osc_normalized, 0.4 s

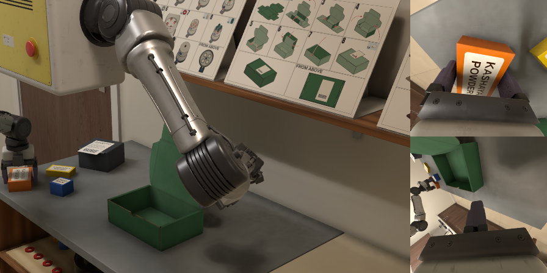R 240 -253 176, -1 64 -77, 1 -77 -64, 0. L 131 511 25, 0 0 -100, 87 -49 0, 82. Base. Camera -735 -1294 855, 64 69 -34, 74 -68 1

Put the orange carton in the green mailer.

[0.000, 0.000, 0.000, 0.000, 0.000, 0.000, 0.99, 0.000, 0.006, 0.003, 0.000, 0.000, 0.000, 0.17, 0.000, 0.000, 0.000]
